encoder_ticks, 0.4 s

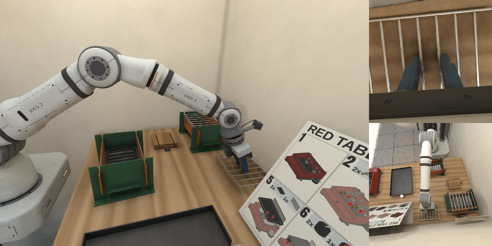R joints 9 51 65 5 40 -11, 826 -109 880, 40 0 -91, -2 -100 -1, 29. Torso joints 420. Camera 468 -569 1258, 25 89 -37, 97 -26 4
2151,2626,2790,2110,2508,1921,29,420

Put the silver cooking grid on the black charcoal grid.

2159,2467,2984,2132,2476,1888,0,420
